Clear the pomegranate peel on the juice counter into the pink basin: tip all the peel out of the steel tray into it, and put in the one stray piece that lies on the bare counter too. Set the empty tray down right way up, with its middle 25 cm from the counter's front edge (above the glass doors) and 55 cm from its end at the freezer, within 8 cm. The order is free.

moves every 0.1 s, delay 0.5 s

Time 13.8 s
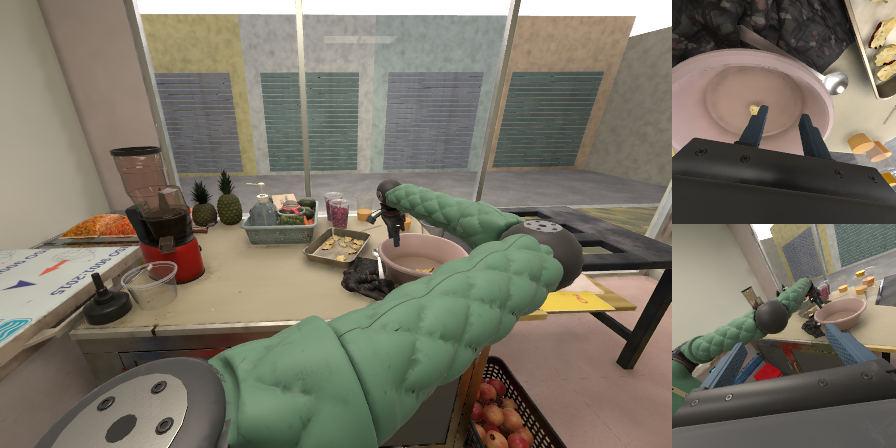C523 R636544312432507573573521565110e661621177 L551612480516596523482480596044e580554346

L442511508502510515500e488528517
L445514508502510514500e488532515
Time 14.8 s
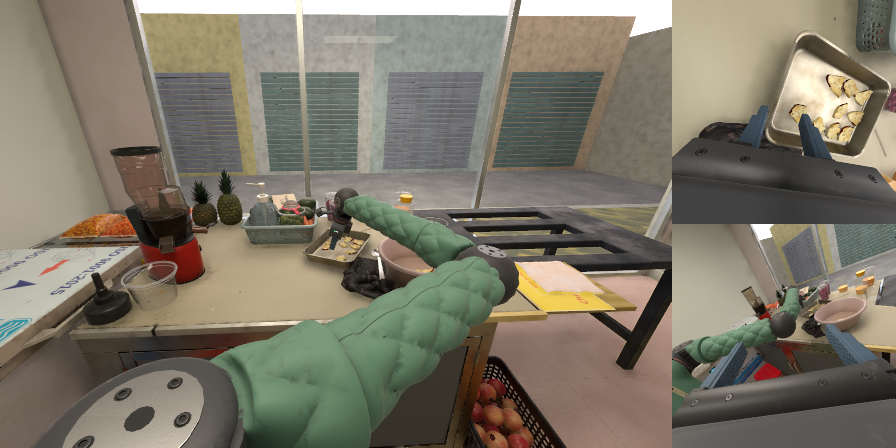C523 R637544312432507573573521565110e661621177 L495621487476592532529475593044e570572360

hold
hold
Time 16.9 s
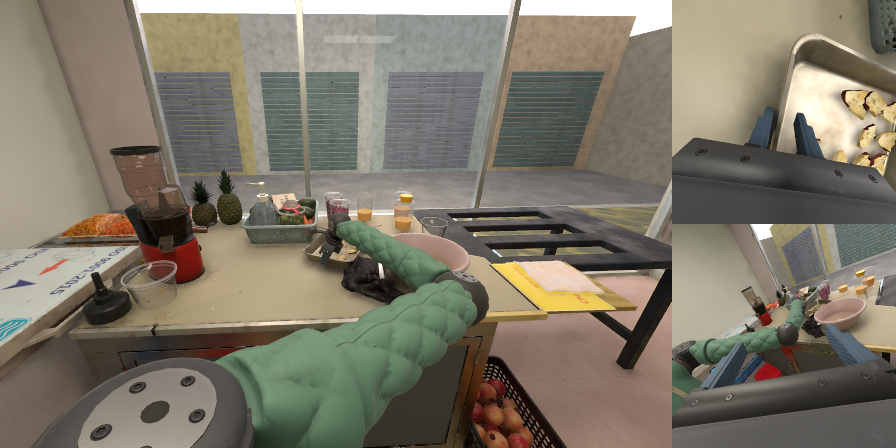C523 R637544312432507573573521565110e662621176 L486643495470589535538478590030e562591365

hold
hold
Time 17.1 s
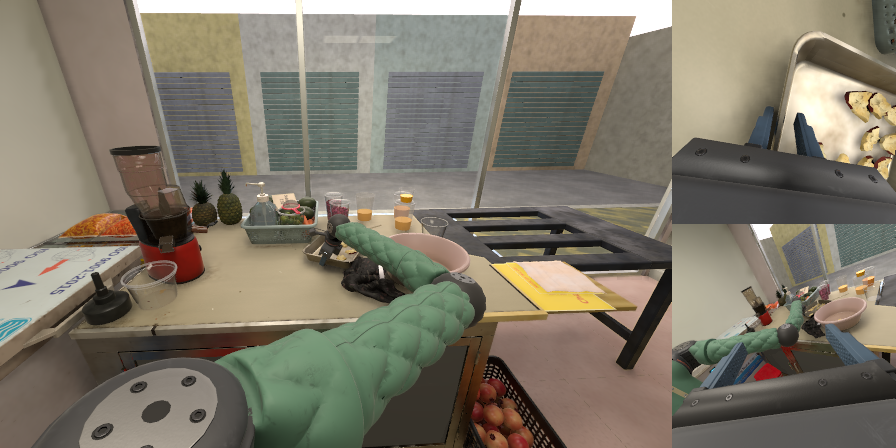C523 R637544312432507573573521565110e662621177 L486644495470589535538478590030e562591366

L500497499
L500493499
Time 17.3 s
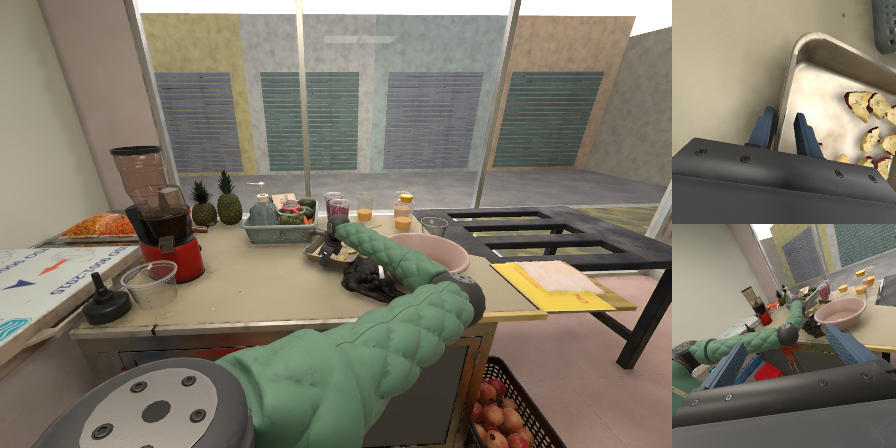C523 R637544312432507573573521565110e662621177 L485644496470589535538478590030e562591366

L500486499
L500476499
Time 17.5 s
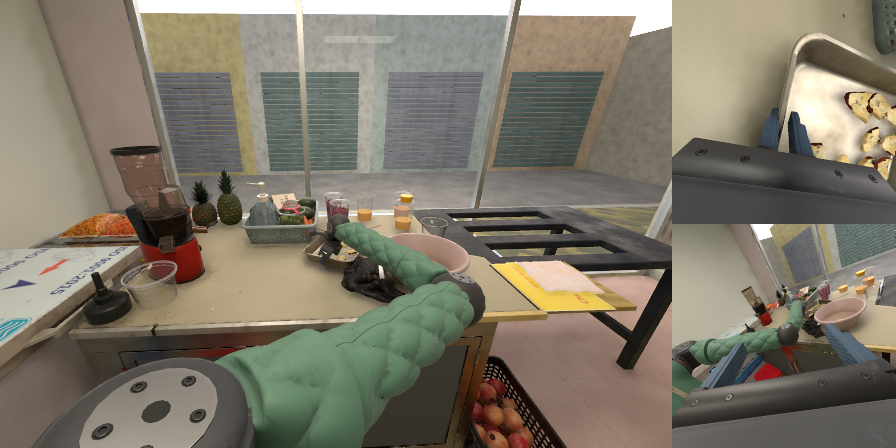C523 R637544312432507573573521565110e662621177 L485644496470589535538478590003e562591366

L501468499
L504459497504500499500
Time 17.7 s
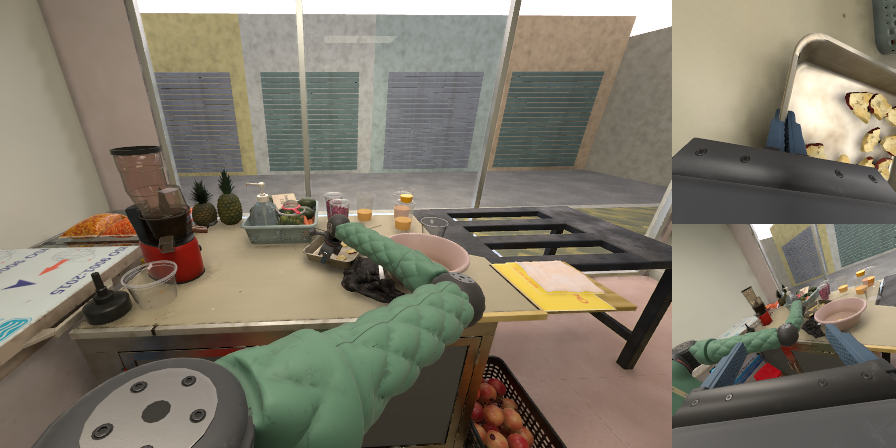C523 R637544312432507573573521565110e662621177 L485644496469589535538478590003e561591366

L506454495
L508458493
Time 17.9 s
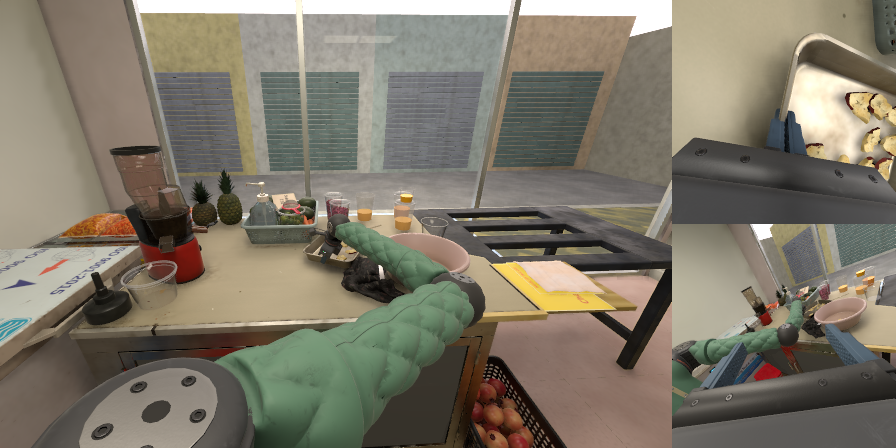C523 R637544312432507573573521565110e662621176 L485644495469589534538479590003e562591366

L509465493
L509476494
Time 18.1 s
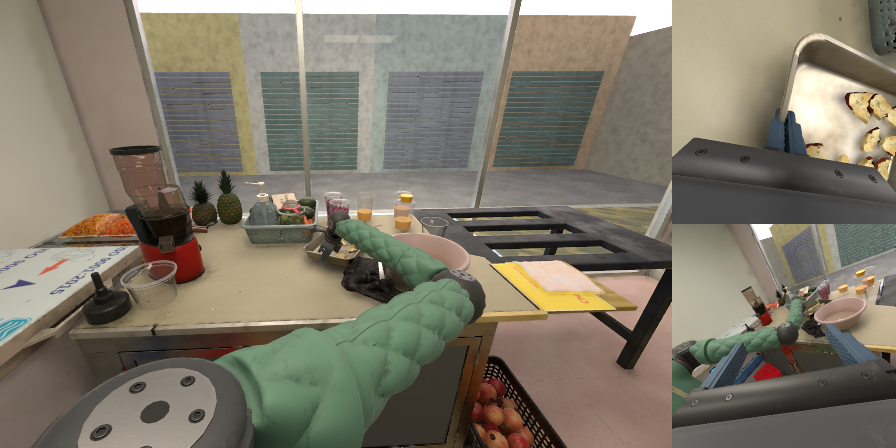C523 R637544312432507573573521565110e662621176 L485640495469589533539480590003e562589366

L507483496
L503490497
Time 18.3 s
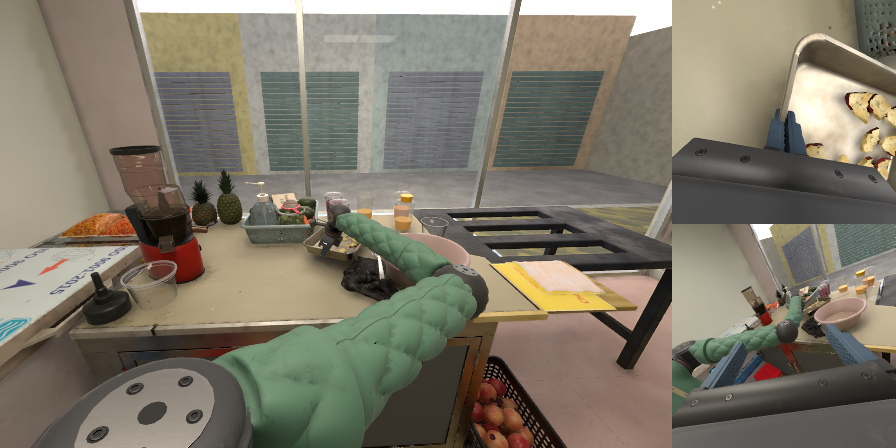C523 R636544312432507573573521565110e662621176 L487631495469589534539479590003e564583365

hold
hold
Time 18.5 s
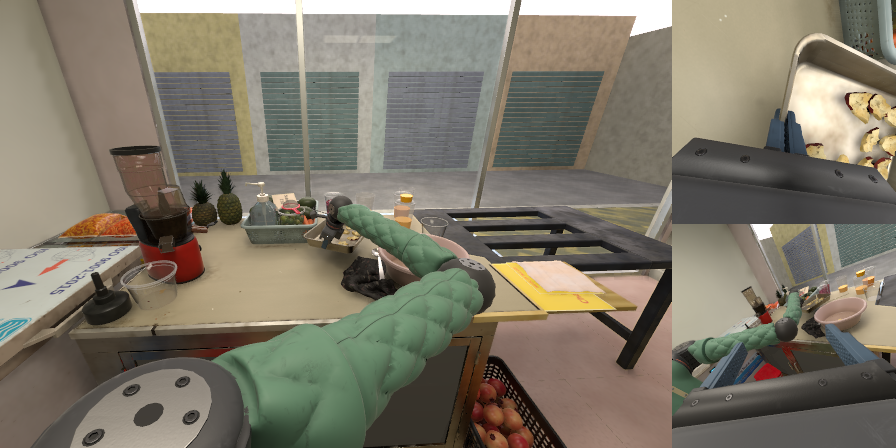C523 R636544312432507573573521565110e662621177 L488623494469589535539478590003e566580364

hold
hold
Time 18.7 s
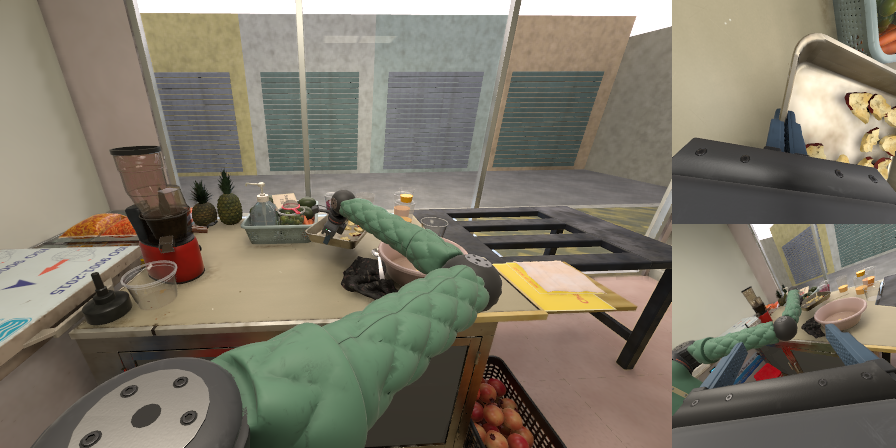C523 R636544312432507573573521565110e662621177 L490620493469589535539478590003e566579364

L500497499503500498500
Le498508501
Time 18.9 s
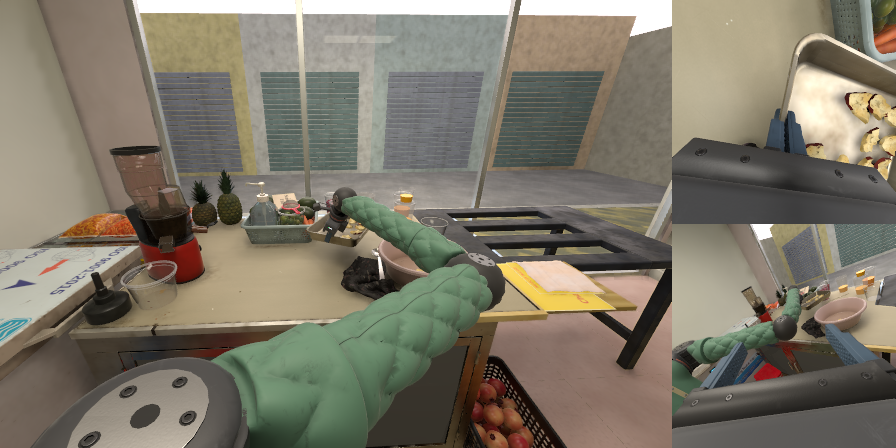C523 R636544312432507573573521565110e661621176 L490618492469589535539479590003e567578363

Le495522501
L500497500e492535501
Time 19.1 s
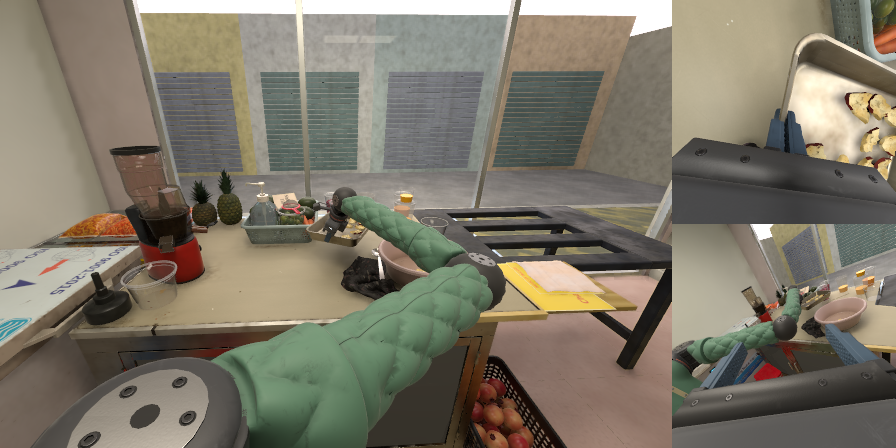C523 R636544312432507573573521565110e661621176 L490618492469589535539479590003e567578363

L500497500e488547502
Le486546502
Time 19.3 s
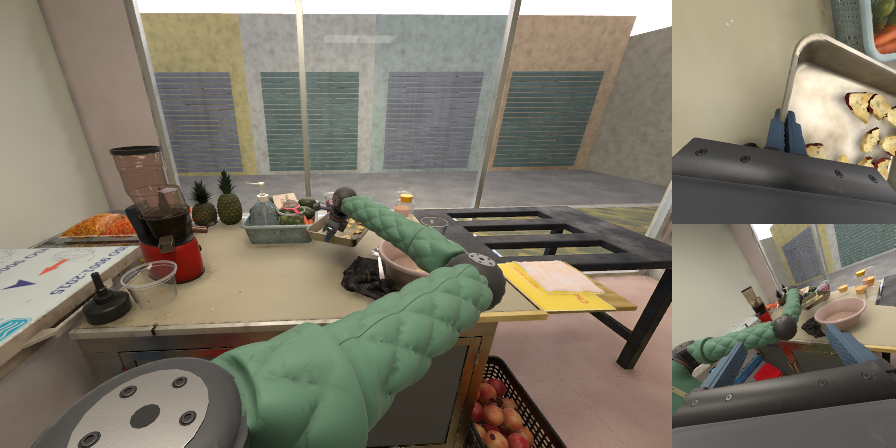C523 R636544312432507573573521565110e662621176 L490618492469589534539479590003e567578363

Le487537502
Le485537502
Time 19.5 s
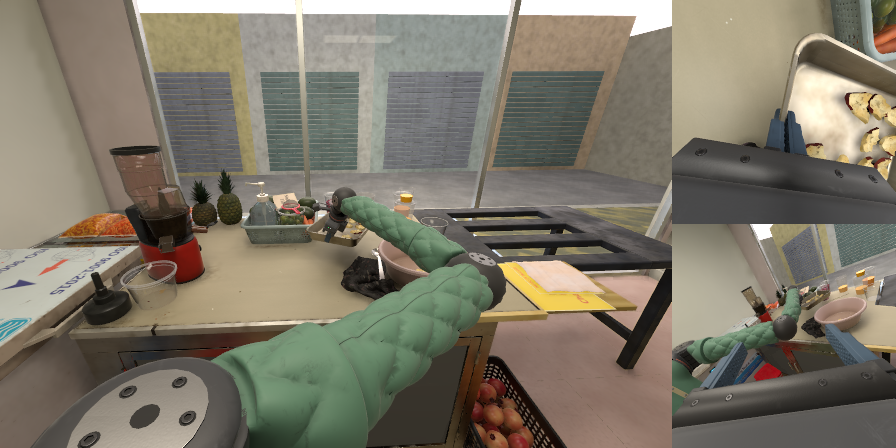C523 R636544312432507573573521565110e661621176 L490618492470589535538478590003e567579363

Le484536502
L500495499e480540503
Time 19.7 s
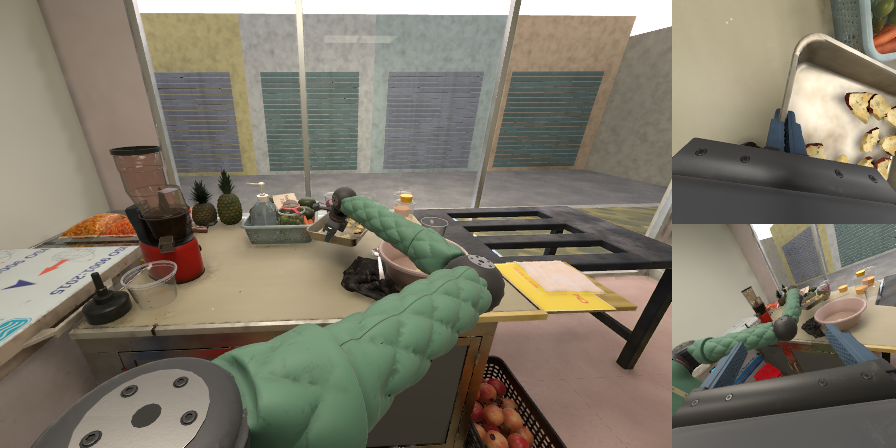C523 R636544312432507573573521565110e661621177 L491617492470589535538477590003e566583363

L498493498e484529503
R499499499 L499485498502501500500e495506503
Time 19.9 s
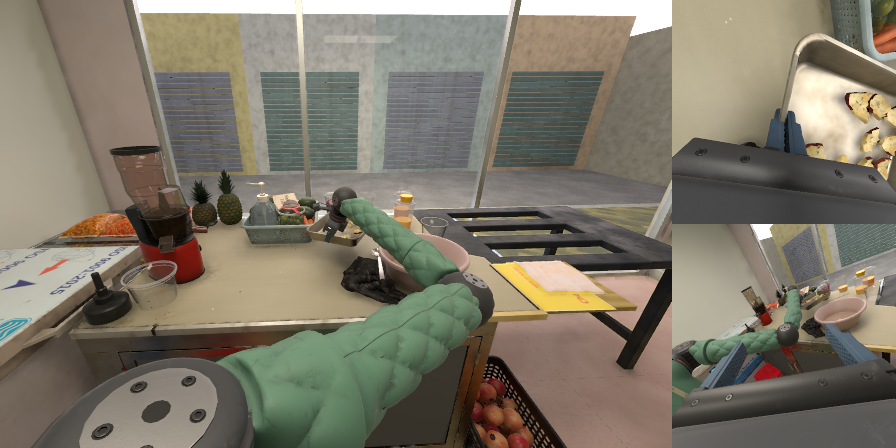C523 R637544312432507573573521565110e661621176 L491618492470589535538478590003e563592363

L499475491502503502500
L499469482501504503500
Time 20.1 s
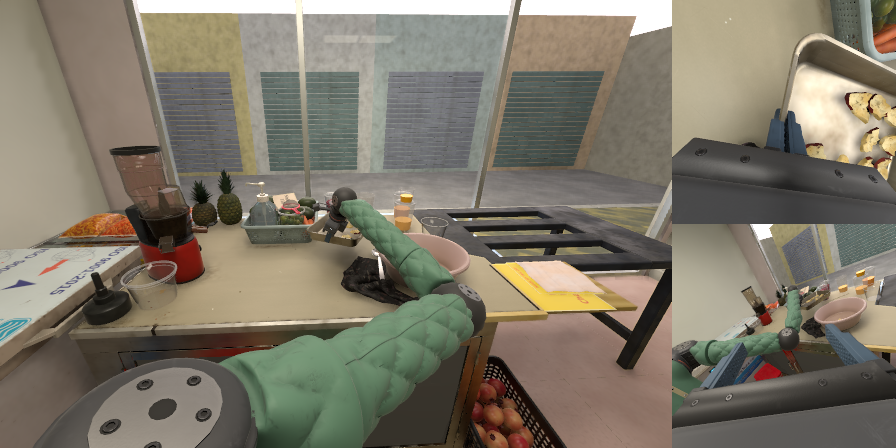C523 R636544312432507573573521565110e662621176 L490618492470589535538478590003e562597363

L503468468501505504500
L506473456501506504500
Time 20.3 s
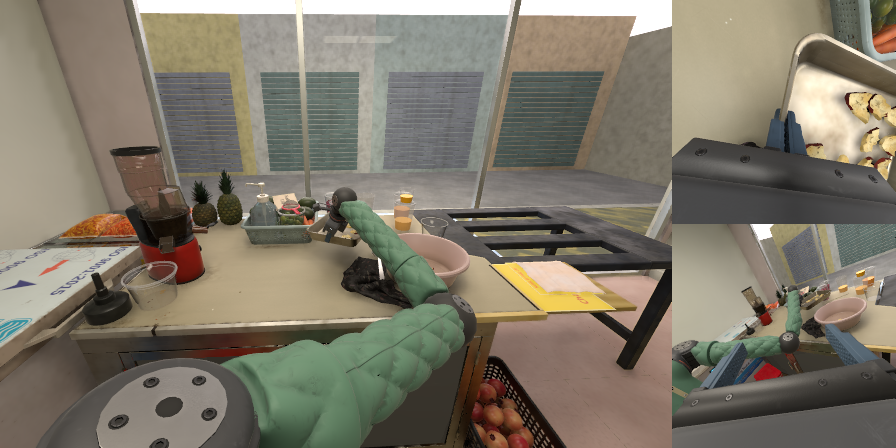C523 R636544312432507573573521565110e661621176 L490618492470589535539478589003e556607364

L509480448501506504500
L511484446500506504500
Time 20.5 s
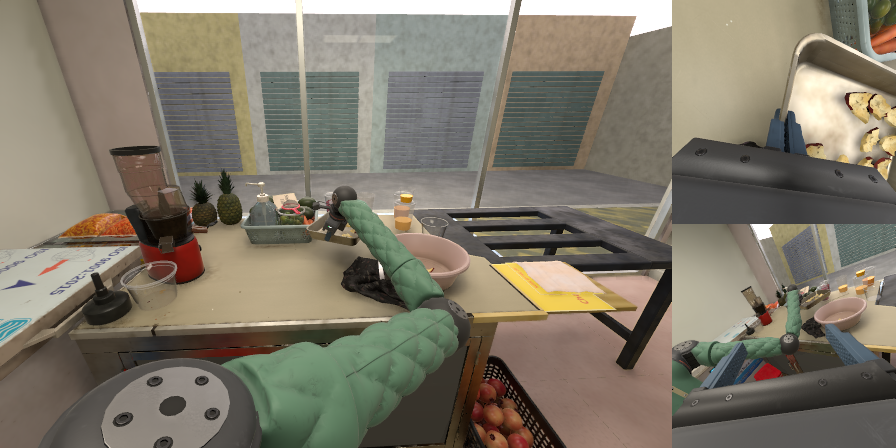C523 R637544312432507573573521565110e662621176 L490616492470589535539478589003e556607364

L512486446500506504500
L512485447500506505500
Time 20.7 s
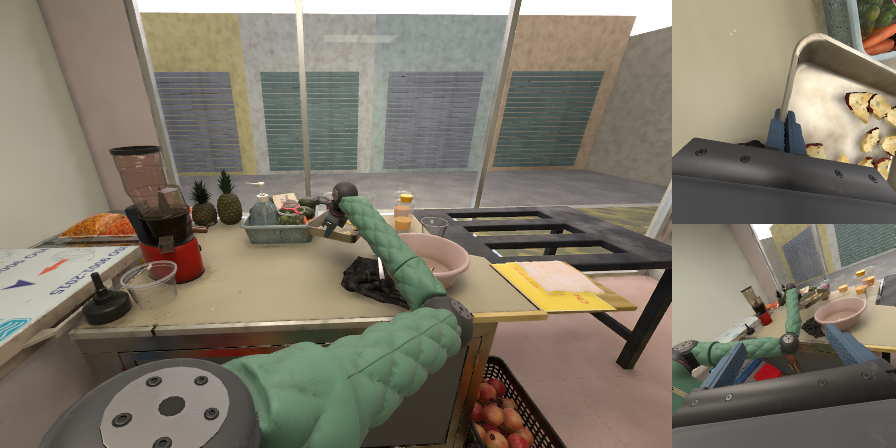C523 R636544312432507573573521565110e662621176 L490609487468588535544480588003e560606361

L512478452500505508500
L513470457500504512500
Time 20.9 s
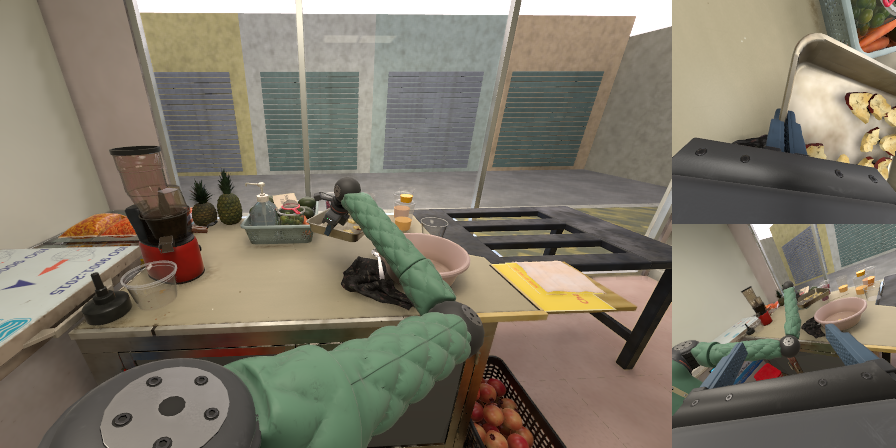C523 R636544312432507573573521565110e662621176 L492605480467587537548482586003e562607358

L515464463499503515500
L518463468499502517500
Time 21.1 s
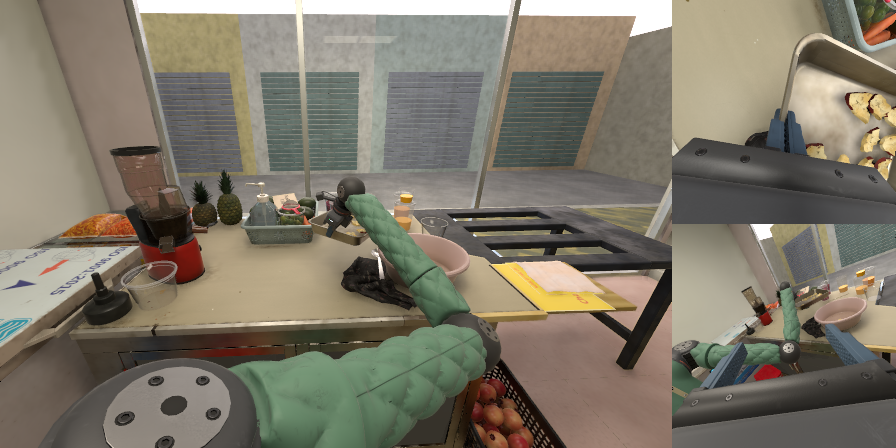C523 R636544312432507573573521565110e661621177 L494602470466586537552484584003e567609351

L520464475499501517500
L522468482499501518500
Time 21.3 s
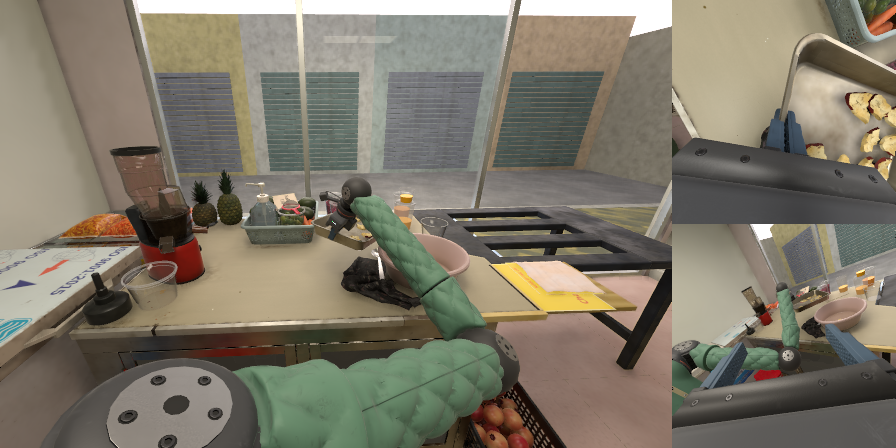C523 R636544312432507573573521565110e661621177 L497599456463585538558488581003e573613339

L523473491499500518500
L523476498499500518500
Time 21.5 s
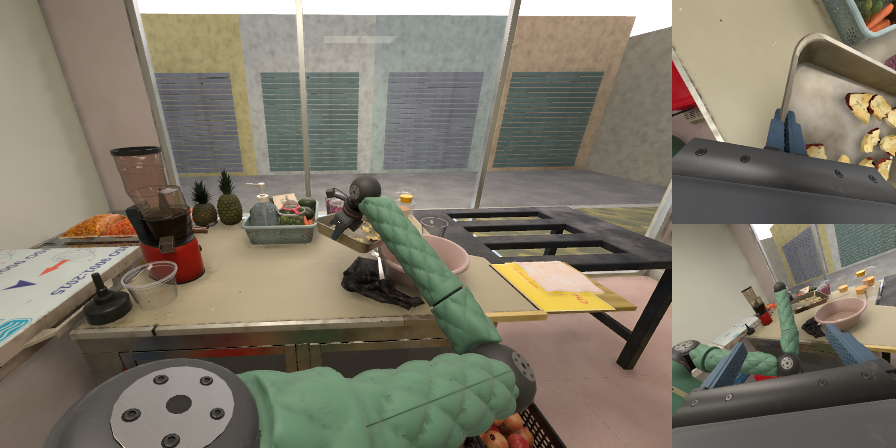C523 R636544312432507573573521565110e661621177 L499594450458582539560493580003e574614336

L523480502499500518500
L526482504499501518500
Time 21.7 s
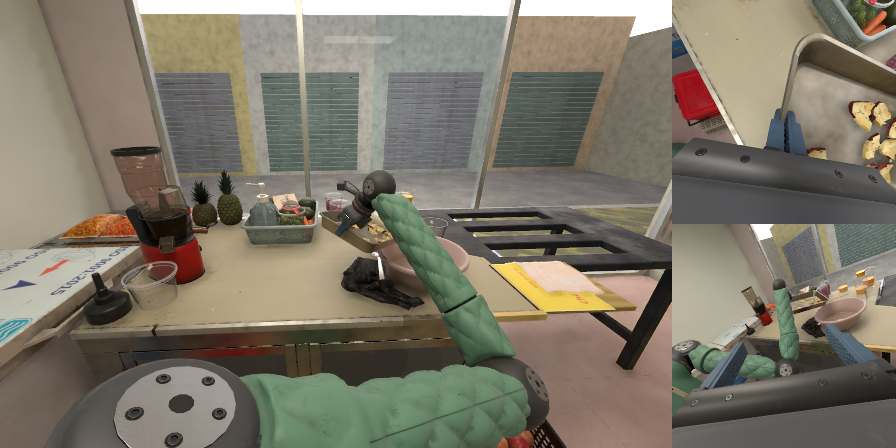C523 R637544312432507573573521565110e661621177 L504585442446575537562505578003e577617329

L529485505500501518500
L532486505500500518500e491515501
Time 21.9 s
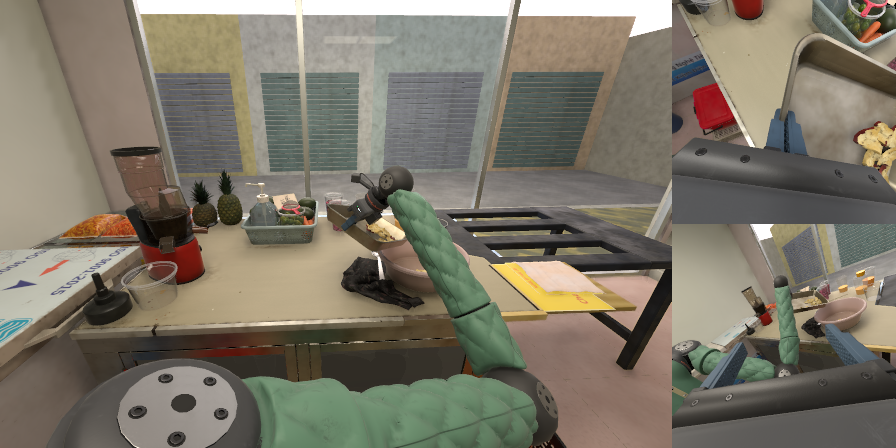C523 R637544312432507573573521565110e661621177 L508580439439570536561513578003e577618327

L535487505499500518500e490514503
L537487505499500518500e491511504
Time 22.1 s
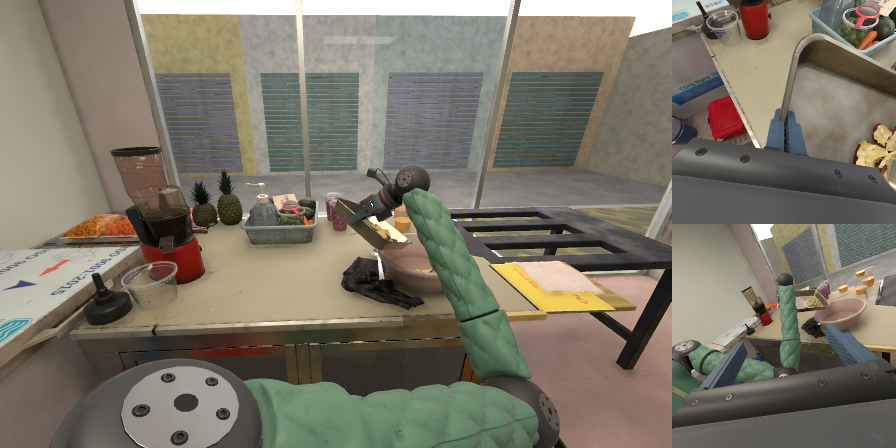C523 R636544312432507573573521565110e661621177 L512575438429562535558523578003e576620326

L540486506499501518500e493508505
L543485506499501518500e494505508
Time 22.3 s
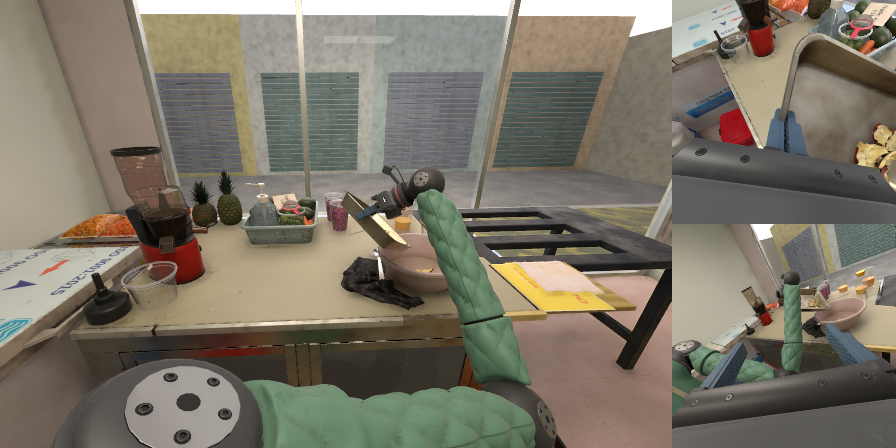C523 R636544312432507573573521565110e661621177 L519571439420549534554535577003e574624325

L545484507499500518500e499498506
L547482507499500519500e501493506
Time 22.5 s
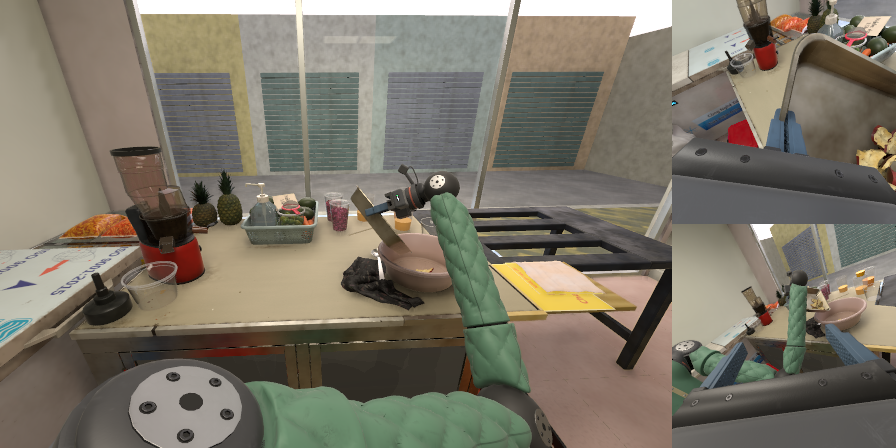C523 R636544312432507573573521565110e661621177 L525569440415541533549541577003e573626325

L549484507499501519500e500493508
L550486507499501518500e497494512
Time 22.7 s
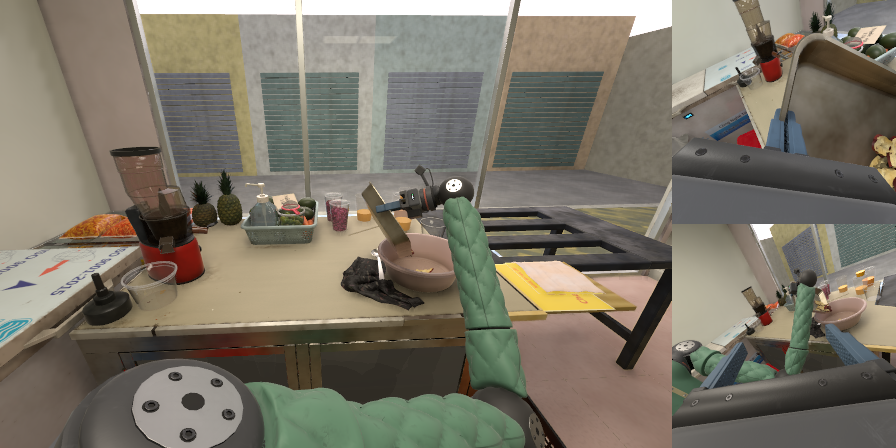C523 R636545312432507573573521565110e661622177 L535566441409527532541550576003e571629326

L551490507499500518500e495495515
L550493507499500519500e495494517
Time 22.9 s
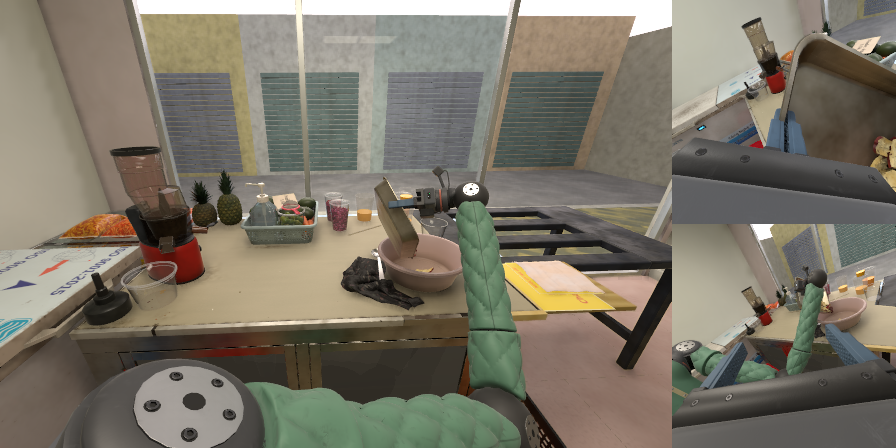C523 R636544312432507573573521565110e661621177 L542564442407518532536556575003e571629326

L550497507498500519500e494494517
L549499507498500519500e493493517
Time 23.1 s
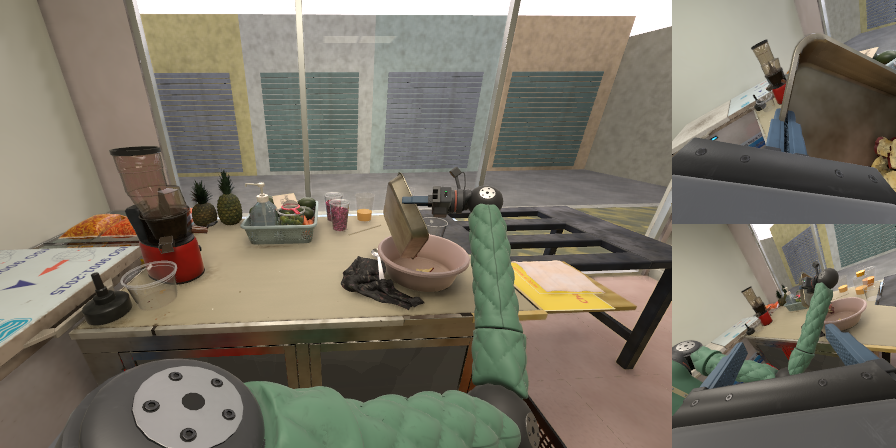C523 R636544312432507573573521565110e661621177 L552560443405505531527562574003e571628327

L542502507499500518500e493494516
L535504506499500516500e493495514
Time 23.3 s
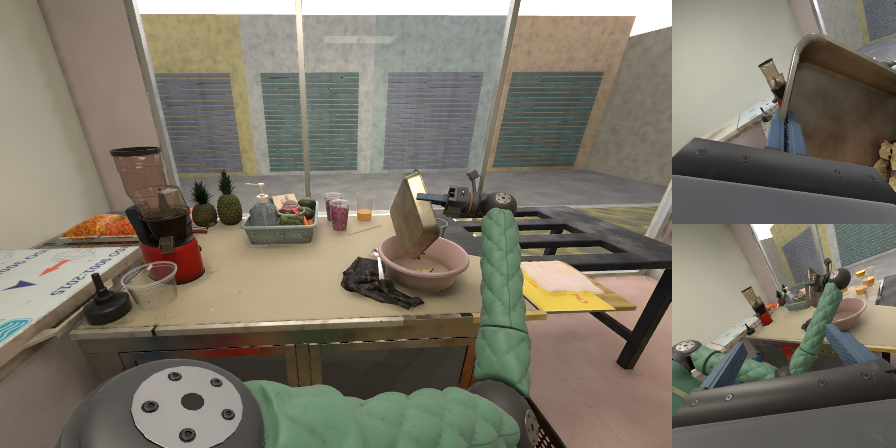C523 R636544312432507573573521565110e661621177 L563558445405493532519566573003e571627329

L526504504499500512500e495495512
L516501502500500508500e496495510
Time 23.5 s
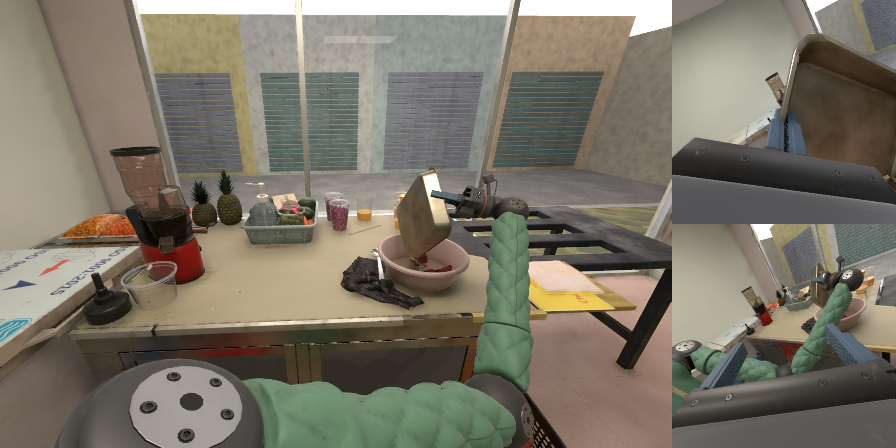C523 R636544312432507573573521565110e661621177 L574557446407481532510569572003e570625331

L507499501e496495508
L500498501501500502500e497495507
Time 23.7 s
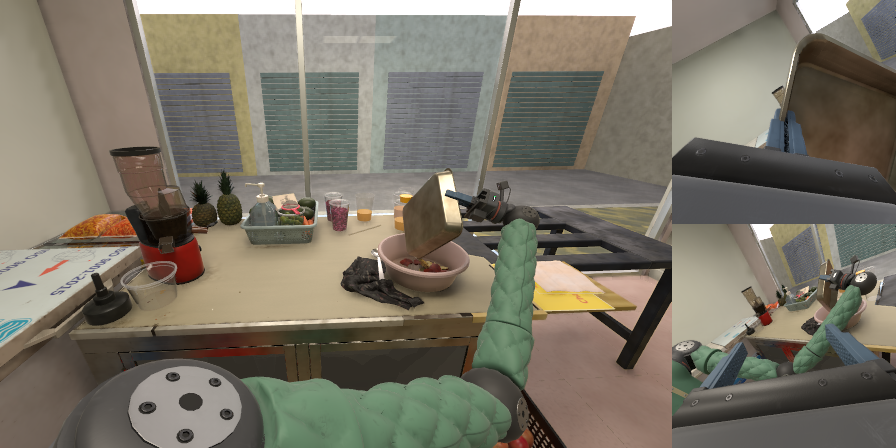C523 R636544312432507573573521565110e661621177 L585557448410469532501572570003e569625334

Le498496506
hold
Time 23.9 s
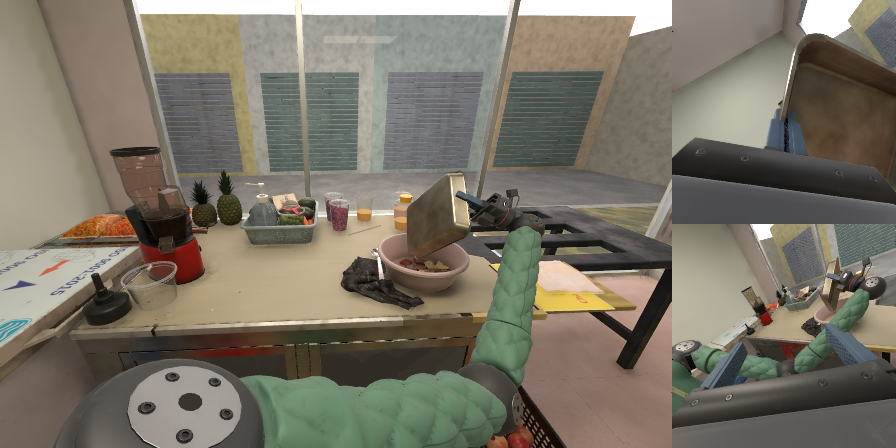C523 R636544312432507573573521565110e661621177 L593558449415459533492572569003e568624336

L498498500501500501500
L499498500500500502500
